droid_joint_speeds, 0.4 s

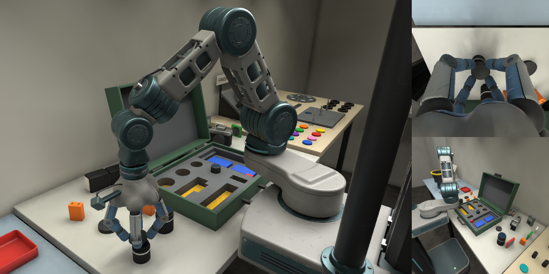R joints 19 -85 26 112 0 42 112, 363 284 74, 0 0 -100, 71 -71 0, 37, tips 0 -28 156, 28 0 157, 0 28 157, -28 0 157. Torso joints 592. Base. Camera -92 680 563, 53 -76 -38, -81 -58 4

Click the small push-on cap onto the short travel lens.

[0.11, -0.15, 0.04, -0.03, 0.00, -0.01, 0.03, 0.86, 0.000, 0.000, 0.000, 0.000, 0.000, 0.000, 0.000, 0.000, 0.000, 0.000, 0.000, 0.000, -0.002, 0.000, 0.000, 0.000]
